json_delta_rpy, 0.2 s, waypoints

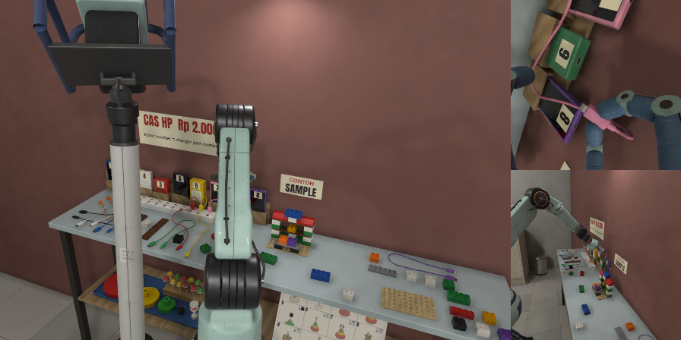R 677 103 191, 73 -5 -68, 66 -24 72, 51, tips 0 -75 142, 12 4 129, -12 5 129. Base. Camera -654 -125 829, 91 12 -39, 14 -99 4

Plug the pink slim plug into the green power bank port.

{"arm": {"position": {"x": -0.1, "y": -0.1, "z": -0.2}, "grip": 0.33, "thumb": {"thumb_x": 0.0, "thumb_y": -10.9, "thumb_z": -1.2}, "index": {"index_x": -9.7, "index_y": -1.3, "index_z": -5.6}, "middle": {"middle_x": 9.5, "middle_y": -1.5, "middle_z": -5.5}}, "base": {"forward": 0.0, "left": 0.2, "turn_left": 0.0}}
